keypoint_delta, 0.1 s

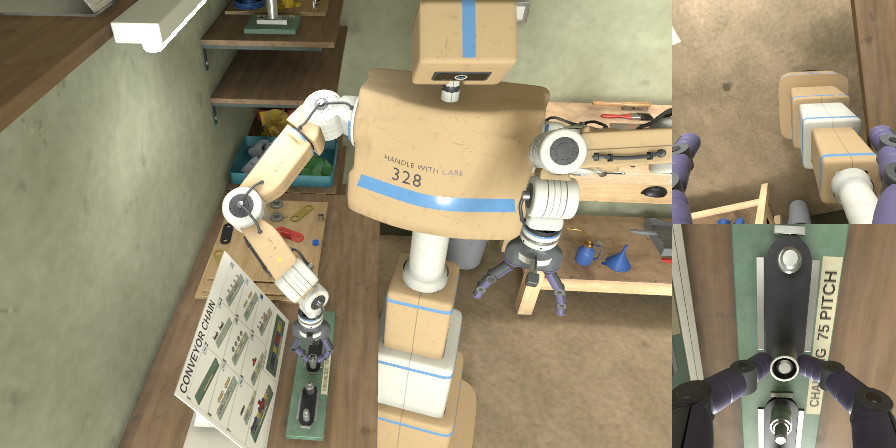R -65 1108 834, 0 100 0, 100 0 -7, 16, tips 0 -16 145, 0 16 146. L 335 716 666, 0 100 0, -96 0 29, 126, tips 0 75 146, 0 -74 147. Base. Camera 1160, 0 63 78, 100 0 0

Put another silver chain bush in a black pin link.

R500510500516500498486499500t500510496i500486494 L500500500 B500500500
